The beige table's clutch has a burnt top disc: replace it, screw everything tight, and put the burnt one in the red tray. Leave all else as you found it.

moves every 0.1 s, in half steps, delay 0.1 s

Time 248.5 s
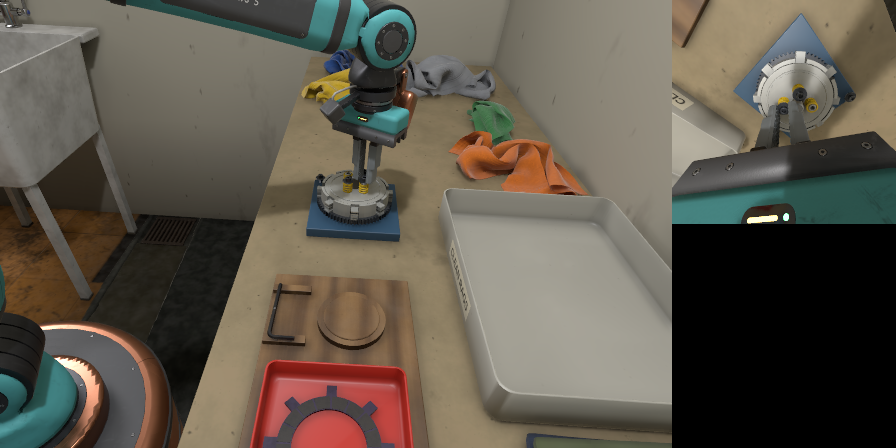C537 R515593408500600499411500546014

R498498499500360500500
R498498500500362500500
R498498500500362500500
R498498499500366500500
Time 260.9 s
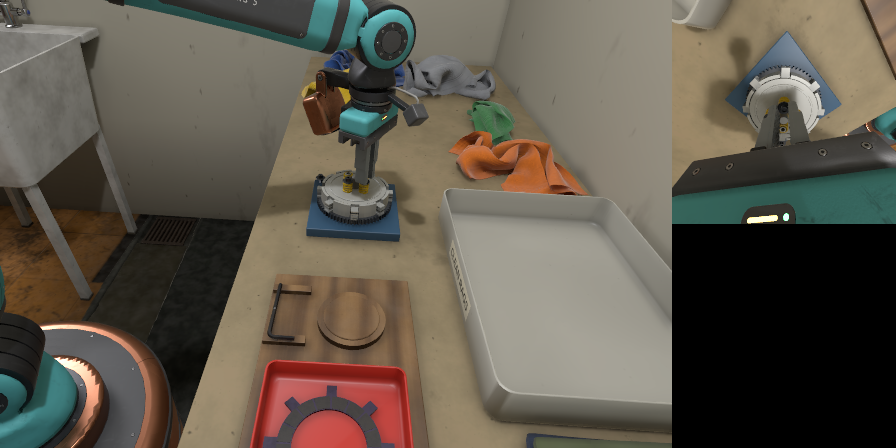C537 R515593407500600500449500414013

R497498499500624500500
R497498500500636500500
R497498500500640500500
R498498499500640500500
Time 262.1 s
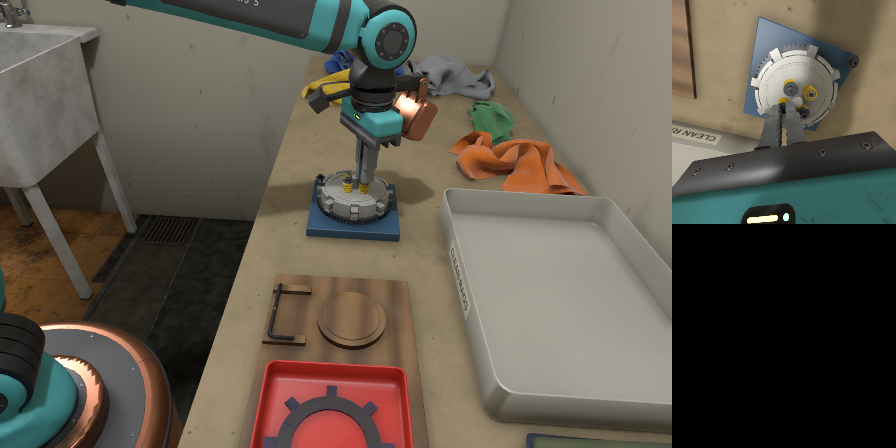C537 R515593407500600500462500593008

R500498500498638500500
R500498500498638498500
R500498498498638499500
R499498498499638498500
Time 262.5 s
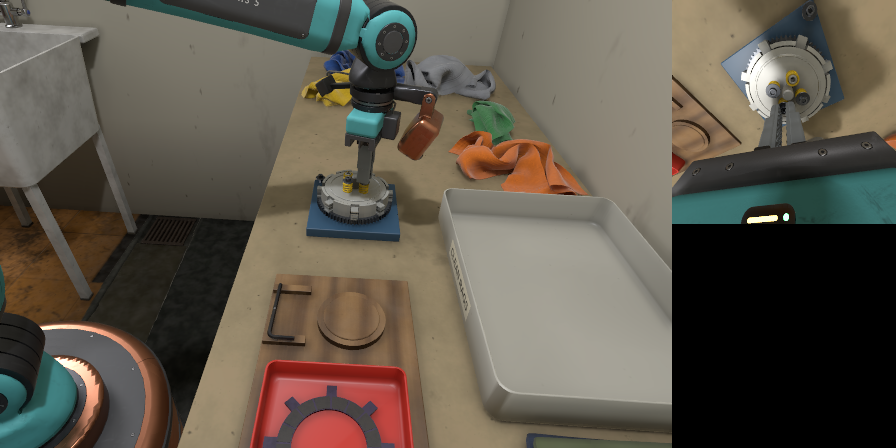C537 R515593408499600500542500591008

R499498498500638500500
R499498499500638500500
R498498499500640500500
R499498497500640500500
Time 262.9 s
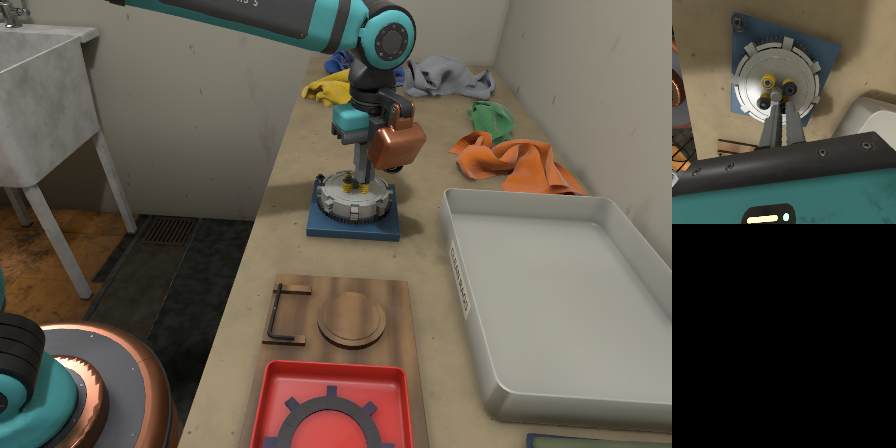C537 R515593408500600500595500532008

R498498498500638500500
R498498498500638502500
R498498499499638502500
R499498498498610501500
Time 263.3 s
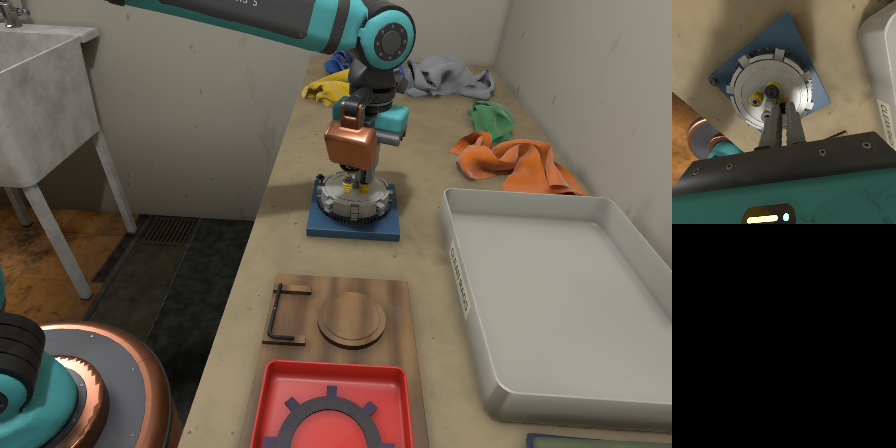C537 R515593408500600500583500444008

R499498498500566500500
hold
hold
R498498499500502500500
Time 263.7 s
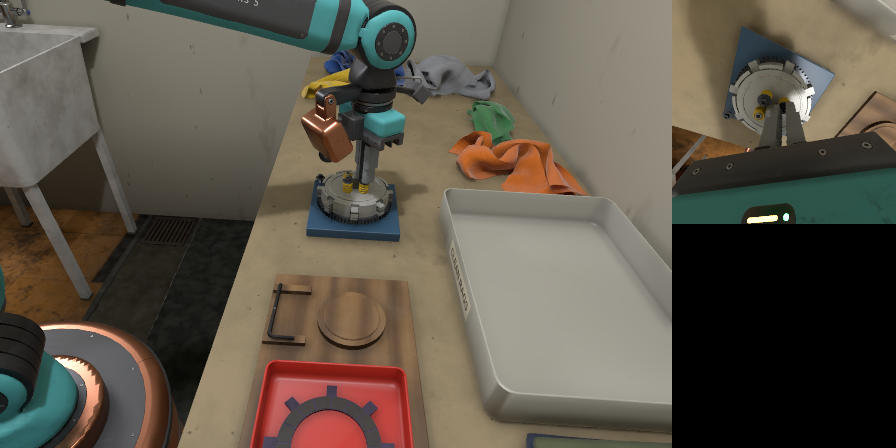C537 R515594408500600500556500417008

hold
hold
R492482504500478500510
R485466512500454500508
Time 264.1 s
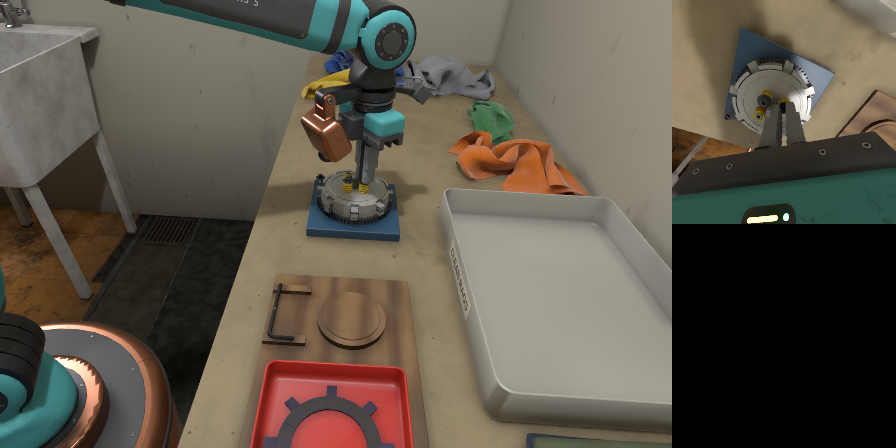C537 R515594408500600500555500417008

R473464525500418500500
R465478536500394500500
R460494542500376500500
R458498545500370500500
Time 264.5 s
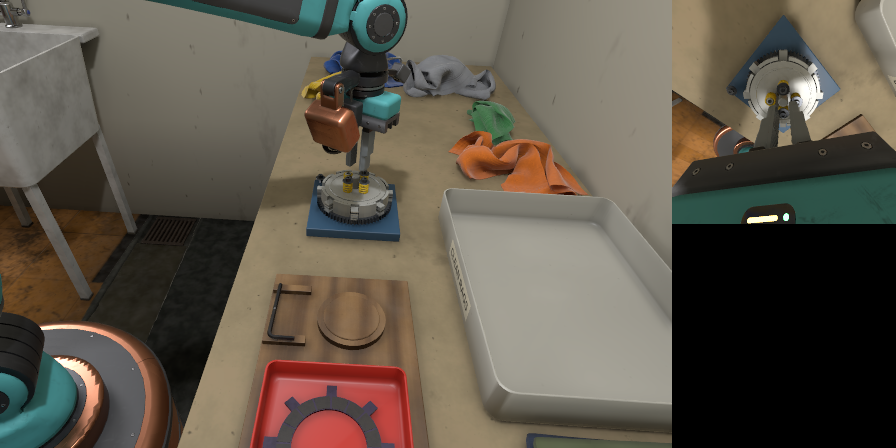C537 R511589412500600500587500451016

R457498545500368500500
R457496546500366500500
R457498545500366500500
R458498544502366500500
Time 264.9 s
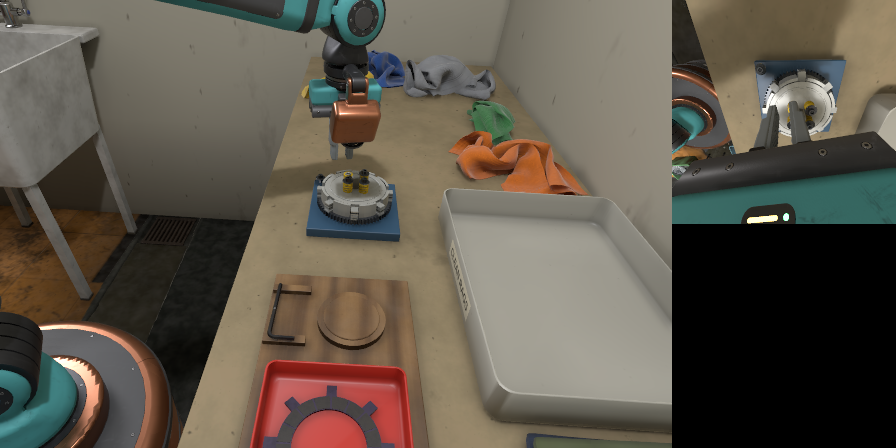C537 R504589420500600500596500527016

R458504542502368501500
R461514539502368501500
R470530532501368499500
R478542521502370499500
